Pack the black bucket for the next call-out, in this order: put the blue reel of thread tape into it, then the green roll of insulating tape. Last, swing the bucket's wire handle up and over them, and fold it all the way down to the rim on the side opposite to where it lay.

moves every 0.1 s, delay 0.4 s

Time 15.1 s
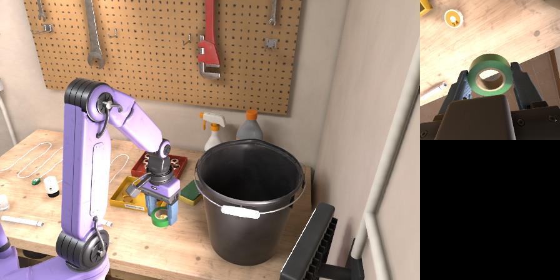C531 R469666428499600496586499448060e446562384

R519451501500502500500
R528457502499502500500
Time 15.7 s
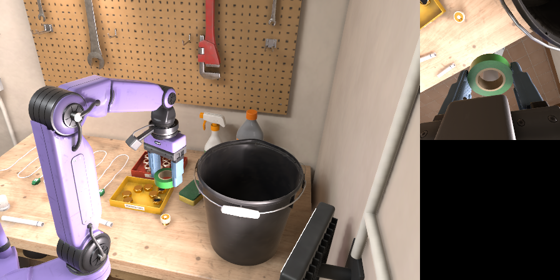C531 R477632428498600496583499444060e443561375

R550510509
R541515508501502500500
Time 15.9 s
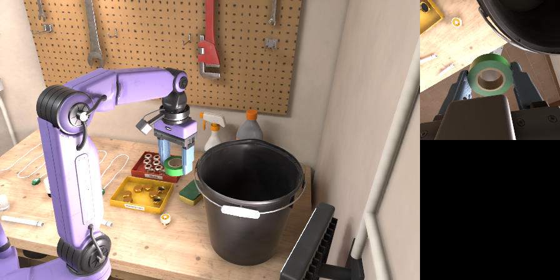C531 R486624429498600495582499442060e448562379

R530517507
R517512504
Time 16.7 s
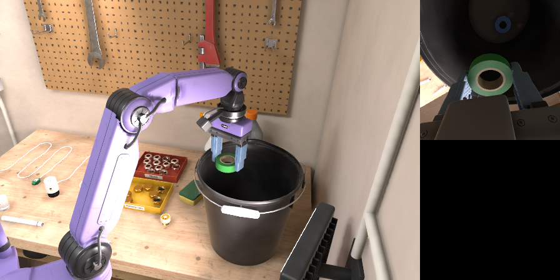C531 R514629434497600496580500439060e466569390

R518543507500501500500
R519546507500502500500
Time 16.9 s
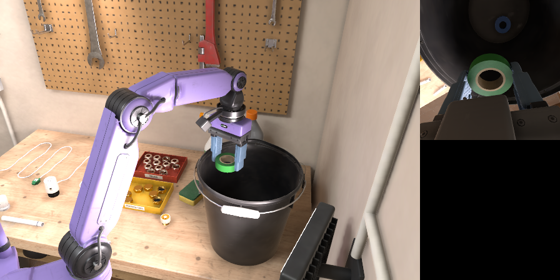C531 R514630434497600496580500440060e467570391

R519546507
R518546507
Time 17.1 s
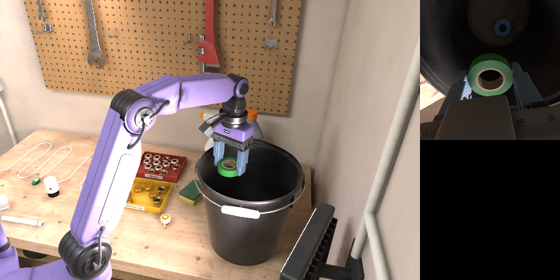C531 R517637435497600496579500439060e470572393

R518547507501501499500
R516547506501502499500
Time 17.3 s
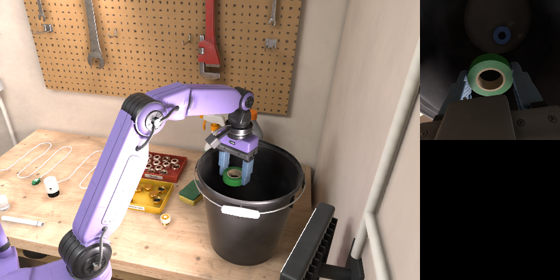C531 R521648437496600495579500438060e475576397

R514547506500502500500
R511545505
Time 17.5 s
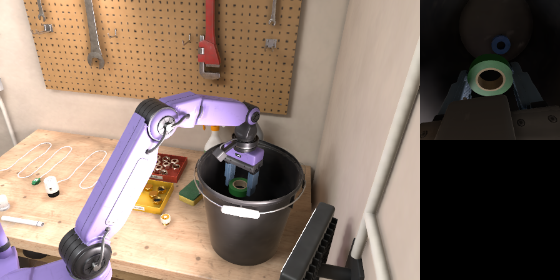C531 R525658438496600495578500437060e480581400

R508542503
R505533502500501499500
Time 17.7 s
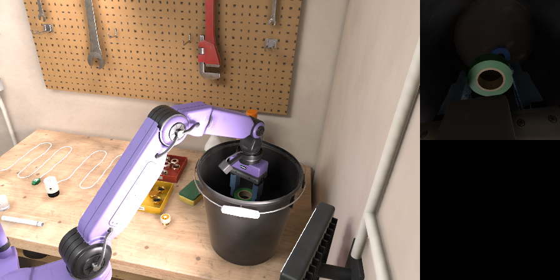C531 R529669440497600496577500437060e484587403

R502525501
R501519501
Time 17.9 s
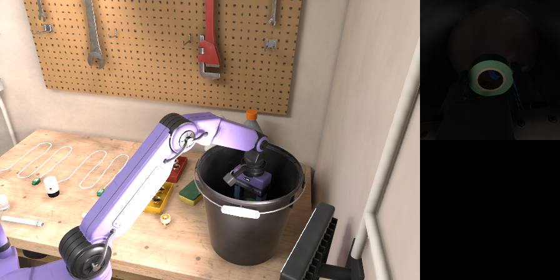C531 R532680441496600496576500436060e488594406

R500515500500500500515
R500508500
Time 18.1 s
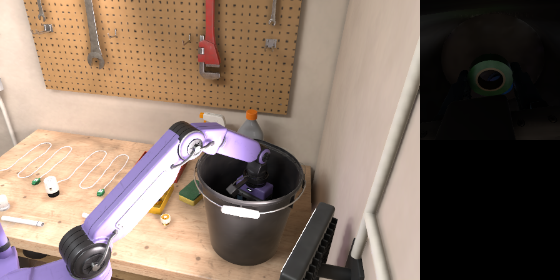C531 R533689441496600496576500435060e491598407

hold
R500500500
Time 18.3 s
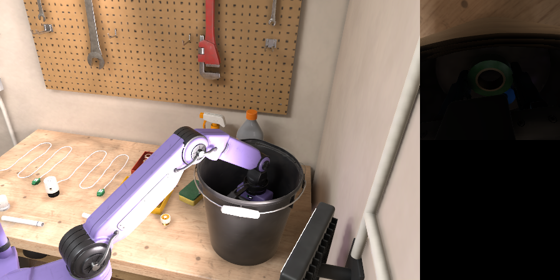C531 R534694442497600496576500435060e492601408

hold
hold
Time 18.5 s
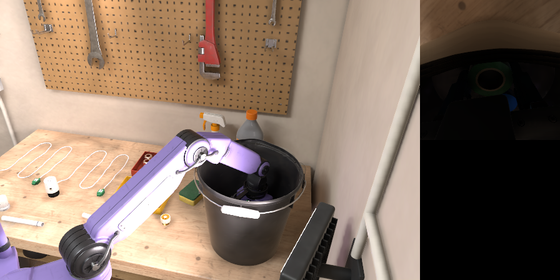C531 R534696442497600496576500435060e492602409

R500486500501501501500
R499471499502502501500
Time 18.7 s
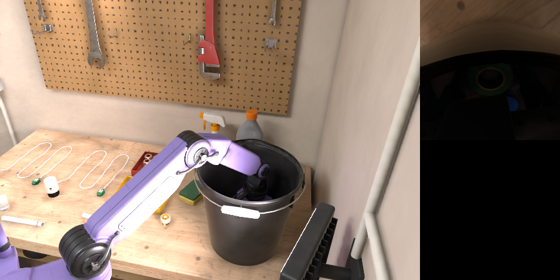C531 R534697442497600496576500435075e492602409

R499461497505506501500
R497454496508509502489
R497451493509511503500
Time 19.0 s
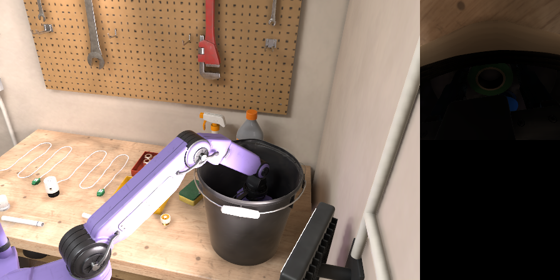C531 R534696442497600496576500435075e492601408

R496451490509512503500
R495452488509512503500
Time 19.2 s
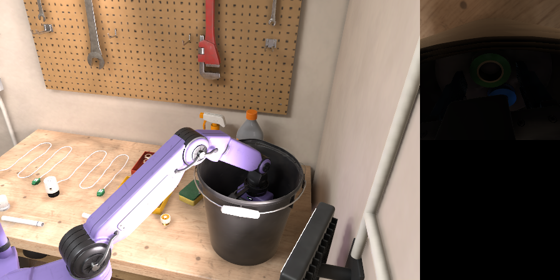C531 R534688442496600498574502433075e490595405

R494453487509512503500
R494453485509513503500
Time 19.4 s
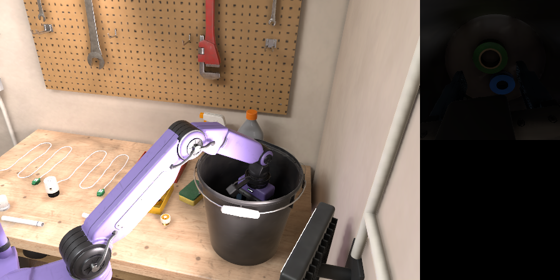C531 R533677440495600506569508428075e487588400

R493454484509513503500
R493454483510512503500
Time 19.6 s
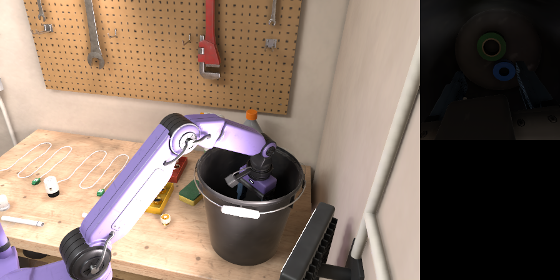C531 R532666438494599513561514422064e484581394

R493455482510512503500
R493457479510513503500e479484469
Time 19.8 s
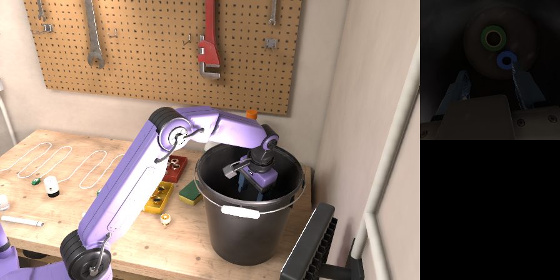C531 R531656435493598521553521418064e479576388

R492460478511513503500
R492464476511513503500
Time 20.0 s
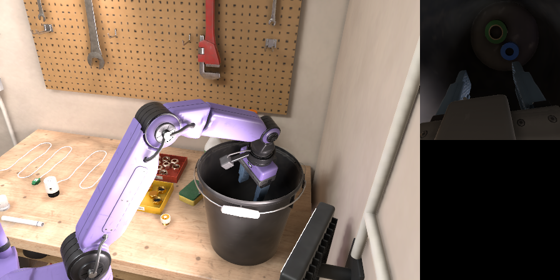C531 R529645431494596529544528415064e475571381

R492471474510513503500
R491482472510514503500
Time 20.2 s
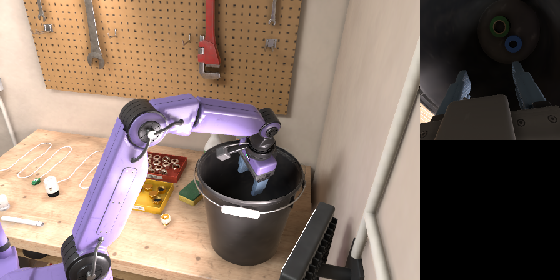C531 R528635427495593537535536414064e470567375

R491492471511514503500
R491502471511513502500
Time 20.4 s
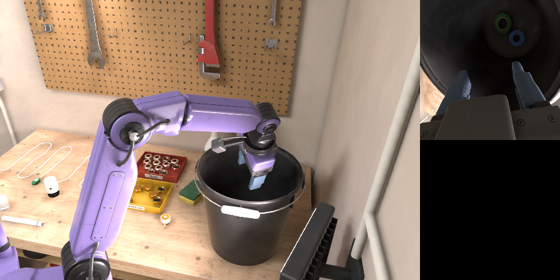C531 R526626422497589545525544414064e464565368

R492511472511513502500
R492521476511512503500
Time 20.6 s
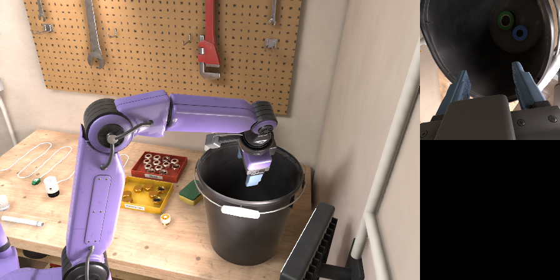C531 R524620416501585552515551416064e458563363

R493526481510511503500
R495525486508510502500
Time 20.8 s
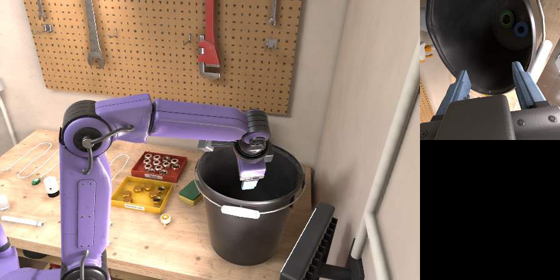C531 R522620409505580559505559419064e453562358

R496520490506508502500
R498511495504504501500
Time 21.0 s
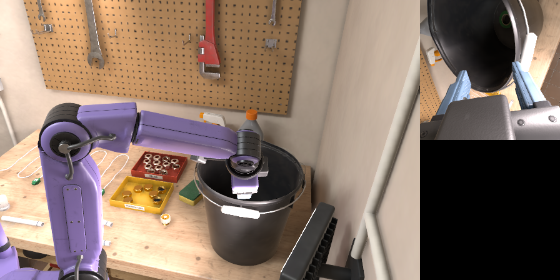C531 R520623403510575565496566425064e449561355

hold
hold
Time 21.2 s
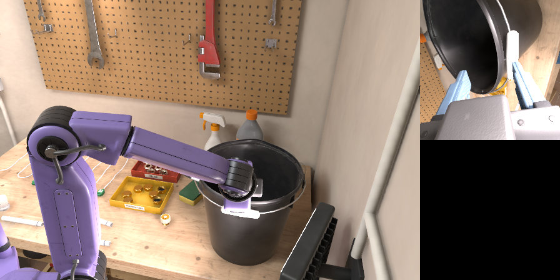C531 R518629399514570570489571431064e449561353

hold
hold
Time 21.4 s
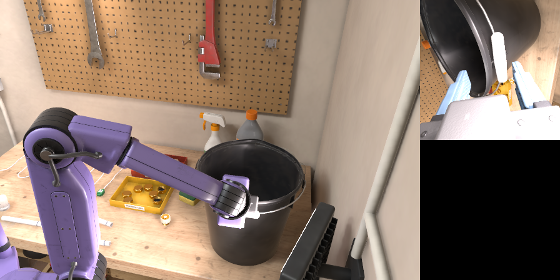C531 R518633397517567572484574435064e449561353

hold
R499500501
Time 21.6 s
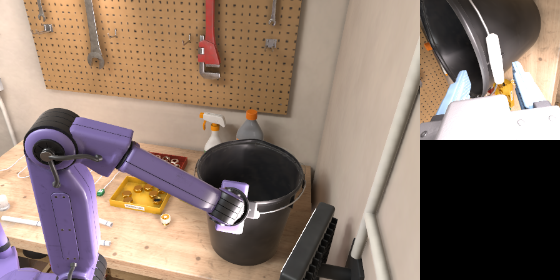C531 R518633397518567573484575435064e449561352

hold
R500500501
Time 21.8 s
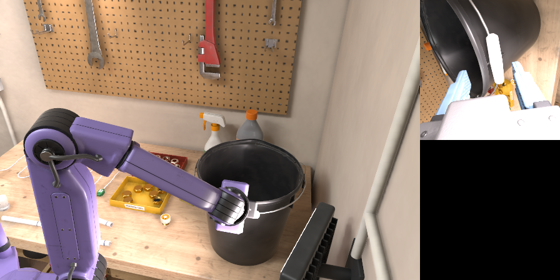C531 R518633397517567572485574435064e449561353

hold
hold
R501508508
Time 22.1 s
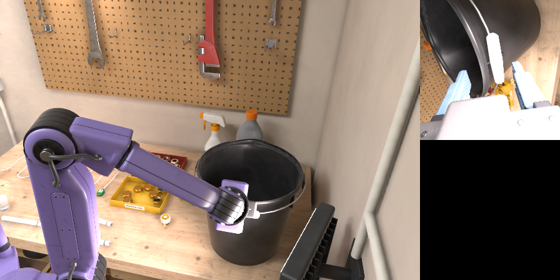C531 R518633398517567572485574435064e449561353

R503515516
R503517519500501500500
R503515517
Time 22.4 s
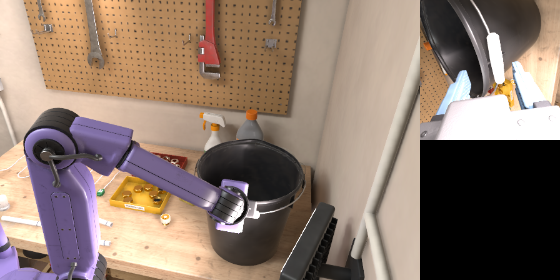C531 R518633398517567572485574435064e449561353

R502506511
R501495506
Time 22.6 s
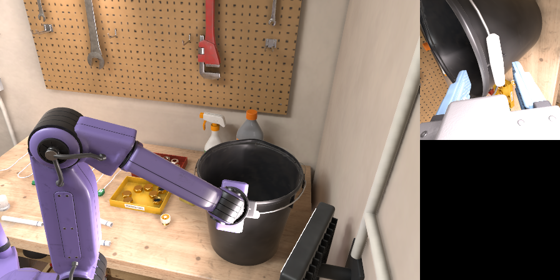C531 R518636401517567572485575435064e452561354

R501486502
R500480500
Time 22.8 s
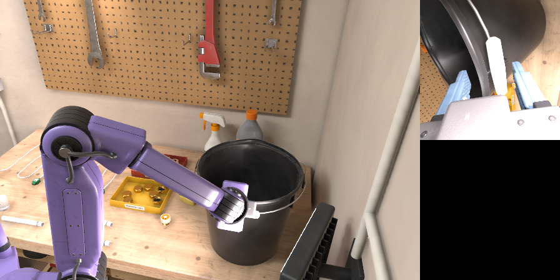C531 R519640405518567572484575435064e455562356

R500477499
R500476500
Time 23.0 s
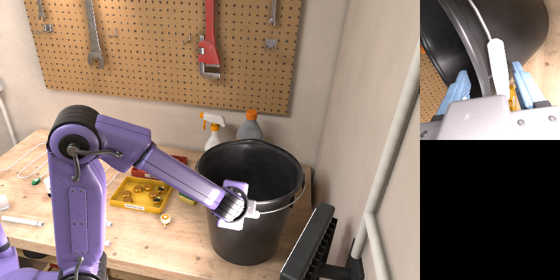C531 R519639407518567572484575435064e454562357

R501475502
R501474505
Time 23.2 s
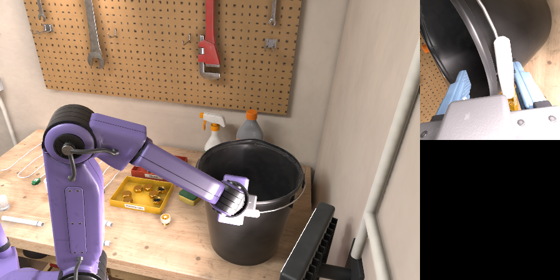C531 R519635407518567572484574435064e452561356

R502473510500500500500
R504474515499500500500
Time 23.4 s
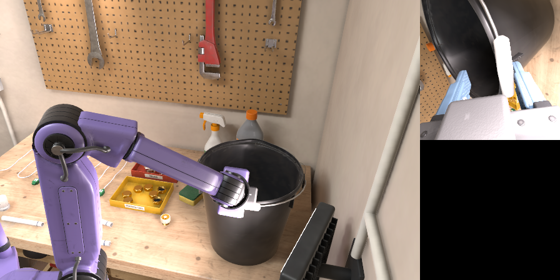C531 R519629407518567572484574435064e449561356

R504480516496500501500
R504486516492500502460
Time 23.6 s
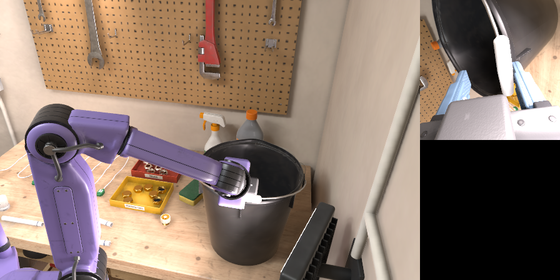C531 R519623408518567572484574435064e447561356

R504489517487500503460
R504490518485500504460
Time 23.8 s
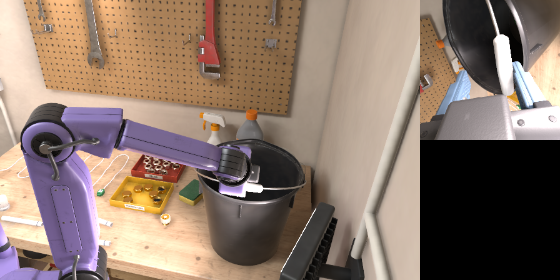C531 R520618411518568571484574434064e446561357

R504492518485500504468
R504494516486500504500
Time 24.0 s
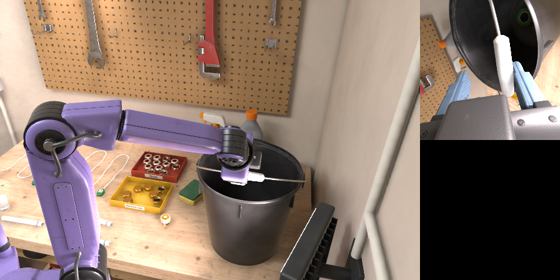C531 R521614414517572567483569430064e447561359

R503497511489500503500
R502499505493501501500
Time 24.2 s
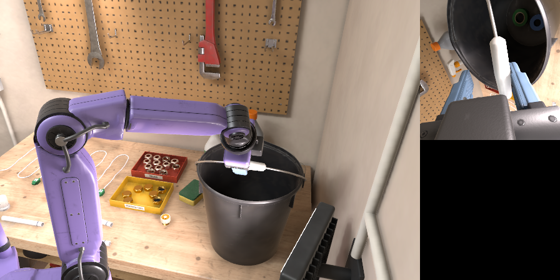C531 R522612418514580558481560422025e450561363

R501499502
R500500501499500500500
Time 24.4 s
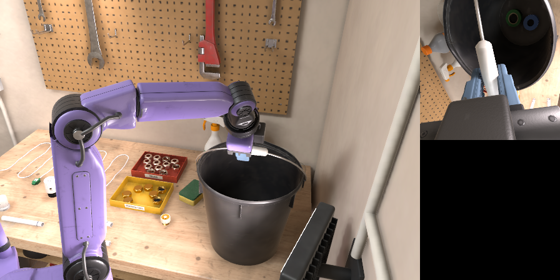C531 R523610422512587548479550416024e454562368

R500500500
hold
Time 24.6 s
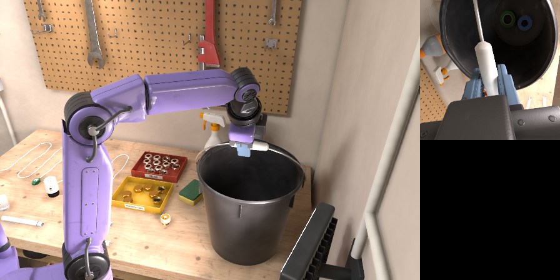C531 R523610423511590543478544413023e455562370

hold
hold
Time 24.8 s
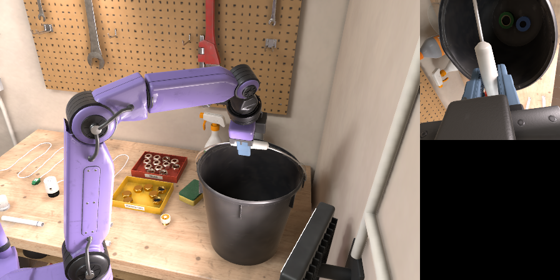C531 R523610423511590542478544413023e456562371

hold
hold
hold
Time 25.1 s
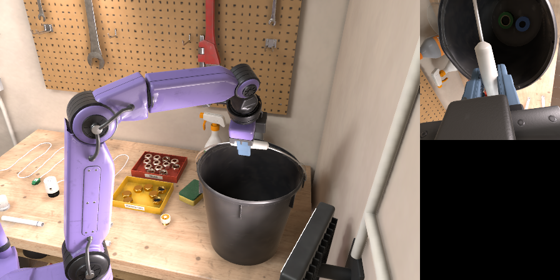C531 R523610423511590542478544413023e456562371

hold
R503497509496501499500
R506494519491502497500
R508494526488502496500
R509496529486503495533
R509499530484503494500
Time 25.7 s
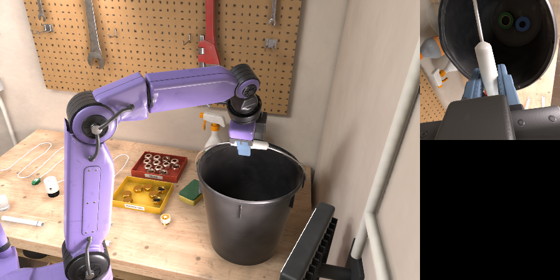C531 R524610423511590541478543412023e456563372

R509501528484502493500
R509505525484502493500
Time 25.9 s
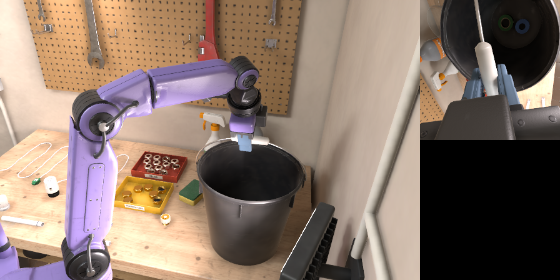C531 R525608428514593534477536410023e459564378

R508509523485502493500
R508512526485501492500
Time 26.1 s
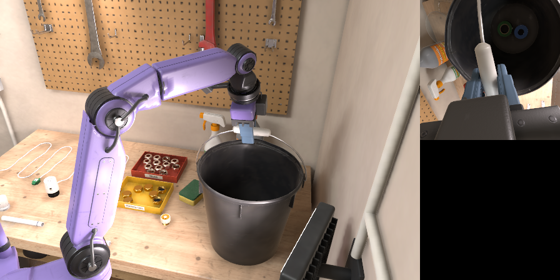C531 R527607435519596522476526406023e463567387

R509515528486500491500
R508518528487499491500
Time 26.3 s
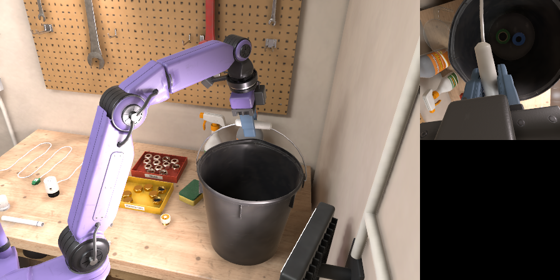C531 R529608441524597510476516404035e466570396

R508520525488499491500
R507522522490499492500
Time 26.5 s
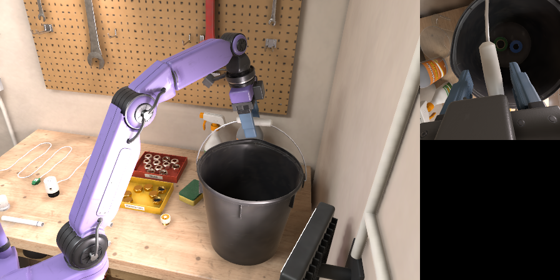C531 R531610446529596498475505403056e468575405

R505522518492499493500
R504522514493499494500
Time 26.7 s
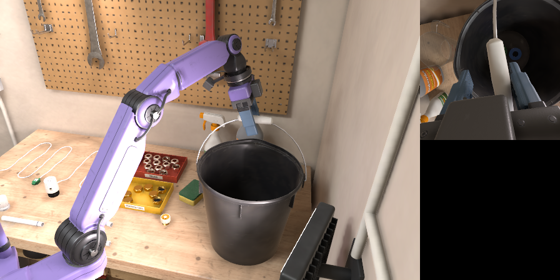C531 R533614453536593488475496403056e469581414

R503522512494499496500
R502521509495499497500
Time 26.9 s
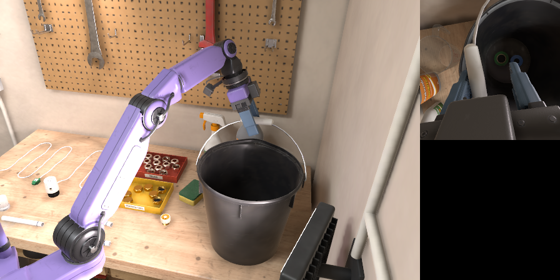C531 R535619458542588480476489404056e469586420

R501519507495499498500
R501518505496499499500
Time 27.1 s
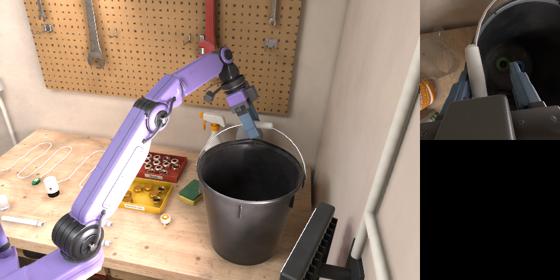C531 R535624462547585475476485404056e469590424

R501517503497500499500
R500516502497500500500
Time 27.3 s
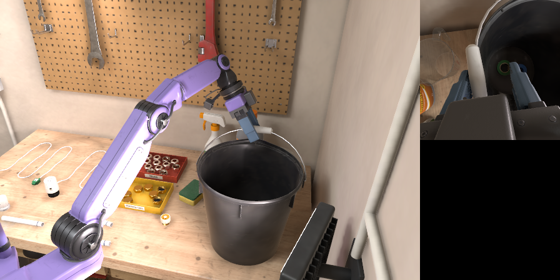C531 R536629464549582471476481405056e469593427

R499516502497500500538
R499514501497500500500
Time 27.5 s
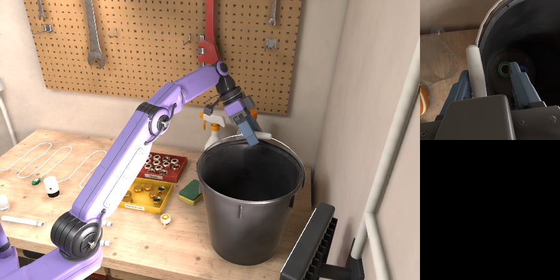C531 R536633466550580468476478405056e469595429

R499513500
R499507500499499500500
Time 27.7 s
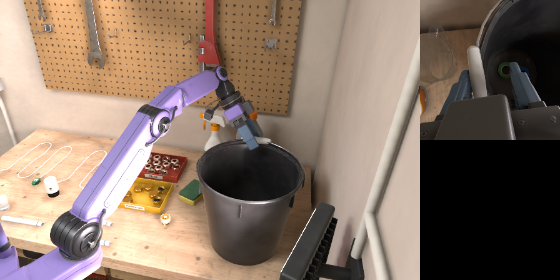C531 R537637466551579467476476406056e469597430

R500502500
R500500500
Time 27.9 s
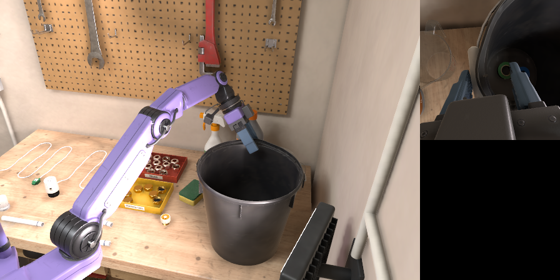C531 R536640467551579465476473407056e469598431

hold
hold
